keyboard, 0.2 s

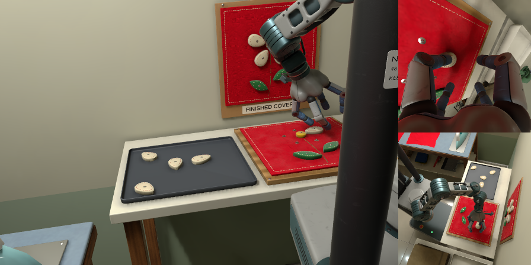R 353 343 907, 53 84 10, 80 -46 -38, 79, tips 0 -50 157, 48 0 158, 0 49 157, -50 0 157. Camera 409, -3 38 93, 100 8 0

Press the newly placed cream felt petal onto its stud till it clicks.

> d3 s6 k2 l1 x1
